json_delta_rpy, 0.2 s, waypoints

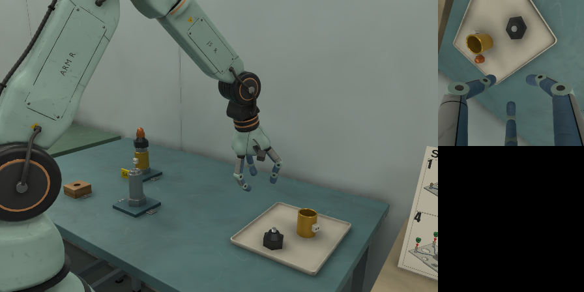R 473 -200 992, 27 -10 -96, -18 97 -15, 59, tips 0 -38 147, 33 19 147, -32 19 147. Base. Camera -324 -554 1349, 82 48 -30, 51 -86 1

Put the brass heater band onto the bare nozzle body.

{"arm": {"position": {"x": 21.7, "y": -96.4, "z": -23.0}, "rotation": {"roll": -3.7, "pitch": 6.3, "yaw": 14.0}, "thumb": {"thumb_x": 0.0, "thumb_y": -0.1, "thumb_z": 0.0}, "index": {"index_x": 0.3, "index_y": -0.4, "index_z": 0.2}, "middle": {"middle_x": -0.2, "middle_y": 0.2, "middle_z": 0.2}}, "base": {"forward": 0.7, "left": 0.0, "turn_left": 0.0}}
